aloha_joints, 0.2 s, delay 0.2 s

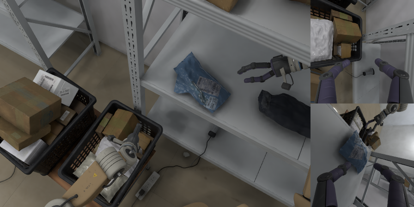R joints 132 40 -132 38 -63 82 42, 535 -367 695, 33 76 -56, 18 53 83, 56, tips 0 -36 146, 0 36 146. L joints 92 20 -80 93 -66 -26 -71, 548 55 472, 55 -34 -76, 51 -59 63, 62, tips 0 40 146, 0 -38 146. Torso joints 364. Camera 183 137 1536, 39 -18 -90, -37 -93 2
[1.614, 0.341, -1.402, 1.615, -1.159, -0.461, -1.232, 0.49, 0.000, 0.040, 0.146, 0.000, -0.038, 0.146, 2.310, 0.703, -2.300, 0.664, -1.108, 1.424, 0.739, 0.44, 0.000, -0.036, 0.146, 0.000, 0.036, 0.146, 0.364]

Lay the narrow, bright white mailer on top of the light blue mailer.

[1.557, 0.394, -1.504, 1.548, -1.192, -0.484, -1.315, 0.49, 0.000, 0.040, 0.146, 0.000, -0.039, 0.146, 2.310, 0.703, -2.300, 0.664, -1.108, 1.425, 0.739, 0.44, 0.000, -0.036, 0.146, 0.000, 0.036, 0.147, 0.364]
